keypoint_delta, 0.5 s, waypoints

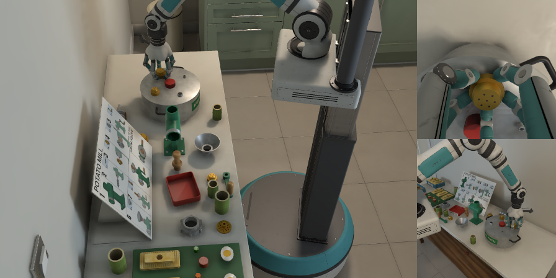R -192 1263 1645, 0 100 0, 99 0 -13, 41, tips 0 -29 147, 28 -10 148, 17 24 147, -17 23 147, -27 -8 147. Base. Camera 1380, 0 71 71, 100 -1 0

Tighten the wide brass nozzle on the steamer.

R500500500494499490505499508t500498499i503499500m502502499r498502499l497499499 B500500500
